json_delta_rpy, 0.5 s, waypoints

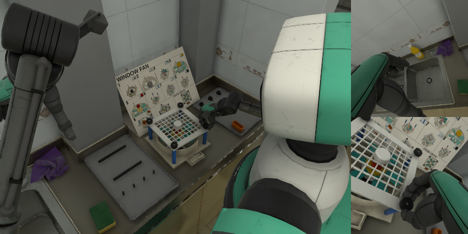R 336 -418 908, 2 1 -100, 87 -49 1, 19, tips 13 30 124, 24 64 125, 6 65 125, -10 40 60, -21 40 54. L 424 173 1387, 0 0 -100, -100 0 0, 96, tips 15 12 123, 21 -106 124, 4 -106 125, -13 -107 122, -28 -104 102. Base. Camera 59 356 1719, 35 -64 -69, -87 -49 1

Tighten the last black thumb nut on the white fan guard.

{"right": {"position": {"x": -0.7, "y": -1.6, "z": -0.6}, "rotation": {"roll": 0.1, "pitch": 0.3, "yaw": -19.0}, "grip": 0.03, "thumb": {"thumb_x": 7.0, "thumb_y": 29.5, "thumb_z": -12.3}, "index": {"index_x": -3.3, "index_y": -15.0, "index_z": -5.3}, "middle": {"middle_x": -0.8, "middle_y": -14.0, "middle_z": -5.9}, "ring": {"ring_x": 0.1, "ring_y": 1.6, "ring_z": -4.4}, "little": {"little_x": -0.3, "little_y": 0.8, "little_z": -2.6}}, "left": {"position": {"x": -0.1, "y": -0.8, "z": 0.2}}, "base": {"forward": 0.0, "left": -0.1, "turn_left": 0.0}}
